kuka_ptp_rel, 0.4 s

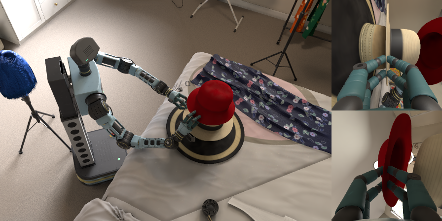R joints 21 17 33 89 -60 47 -85, 585 -439 1103, 75 26 61, 56 24 -79, 0, tips 19 -6 129, 19 7 130, -19 5 130, -19 -7 129. L joints 65 -8 -74 55 -138 4 16, 612 -264 958, 53 -85 -7, 4 -6 100, 0, tips 18 6 131, 19 -7 131, -19 -7 131, -19 6 130. Torso joints 605. Camera 71 -1253 2389, 22 56 -80, 95 -32 4

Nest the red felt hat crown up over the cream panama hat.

R: PTP_REL {A1 -2.63, A2 -0.24, A3 0.70, A4 -1.26, A5 0.41, A6 2.08, A7 -1.55}
